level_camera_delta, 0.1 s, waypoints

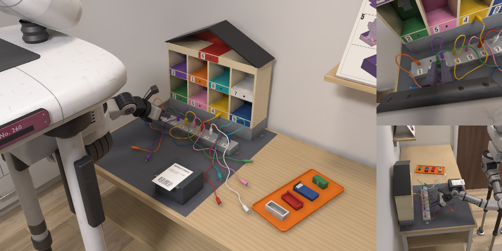R -102 784 1331, 58 55 60, 71 0 -70, 10. Base. Camera 865, -1 53 85, 100 2 0

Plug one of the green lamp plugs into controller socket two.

R500500500499501501490 B500500500
